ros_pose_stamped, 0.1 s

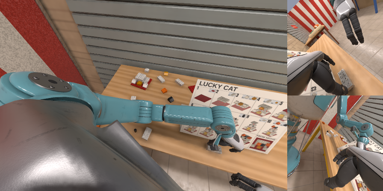R 343 -230 80, 3 17 -98, 17 97 17, 60, tips 15 10 125, 21 84 126, 4 85 125. L 451 -120 65, 0 1 -100, -46 89 1, 53, tips 15 -1 124, 15 -93 125, 7 -44 74. Base. Head 45 52. Camera 124 53 588, 43 44 -79, 71 -71 0
right_pose: {position: {x: 0.3432, y: -0.2298, z: 0.0798}, orientation: {x: 0.086, y: 0.992, z: 0.086, w: 0.009}}
right_gripper: {position: 0.0596}
right_thumb: {thumb_x: 0.0151, thumb_y: 0.0095, thumb_z: 0.1246}
right_index: {index_x: 0.0212, index_y: 0.0837, index_z: 0.1256}
right_middle: {middle_x: 0.0041, middle_y: 0.0847, middle_z: 0.1254}
left_pose: {position: {x: 0.4512, y: -0.1196, z: 0.0650}, orientation: {x: -0.234, y: 0.972, z: 0.003, w: 0.000}}
left_gripper: {position: 0.0528}
left_thumb: {thumb_x: 0.0153, thumb_y: -0.0007, thumb_z: 0.1242}
left_index: {index_x: 0.0149, index_y: -0.0934, index_z: 0.1251}
left_middle: {middle_x: 0.0065, middle_y: -0.0436, middle_z: 0.0739}
base: {forward: 0.0000, left: 0.0000, turn_left: 0.000}
head: {pan: 0.786, tilt: 0.908}

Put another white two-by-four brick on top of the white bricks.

right_pose: {position: {x: 0.3432, y: -0.2297, z: 0.0797}, orientation: {x: 0.086, y: 0.992, z: 0.087, w: 0.009}}
right_thumb: {thumb_x: 0.0147, thumb_y: 0.0094, thumb_z: 0.1246}
right_index: {index_x: 0.0211, index_y: 0.0838, index_z: 0.1257}
right_middle: {middle_x: 0.0041, middle_y: 0.0848, middle_z: 0.1254}
left_pose: {position: {x: 0.4544, y: -0.1203, z: 0.0615}, orientation: {x: -0.236, y: 0.972, z: -0.001, w: 0.001}}
left_thumb: {thumb_x: 0.0155, thumb_y: 0.0002, thumb_z: 0.1238}
left_index: {index_x: 0.0157, index_y: -0.0936, index_z: 0.1251}
left_middle: {middle_x: 0.0066, middle_y: -0.0438, middle_z: 0.0736}
base: {forward: -0.0001, left: 0.0002, turn_left: 0.000}
